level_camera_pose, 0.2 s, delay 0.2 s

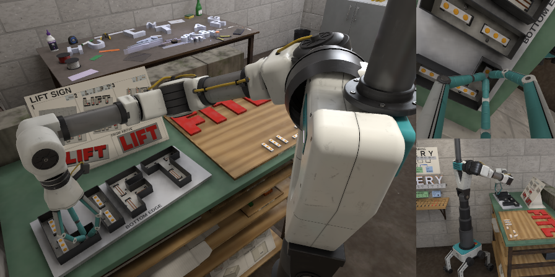R -351 644 438, 0 100 0, 65 0 -76, 5, tips 0 -7 199, 12 7 200, -5 3 200. Base. Camera 1549, -2 60 80, 100 3 0
R412661360500600500565500424005t500500500i500500500m500500500 B500500500

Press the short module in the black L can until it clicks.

R412663360500600500566500424000t500510497i487493496m513492495
